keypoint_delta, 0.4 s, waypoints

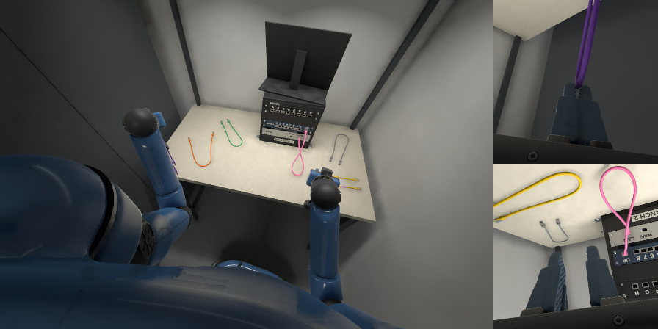R 292 573 373, 34 61 71, -90 0 43, 26. L -358 445 521, -35 61 71, -90 1 -44, 4. Base. Camera 742, 0 81 59, 100 0 0

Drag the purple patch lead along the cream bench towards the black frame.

R501502504500501499500501499 L502502505503500501495500497 B502501500
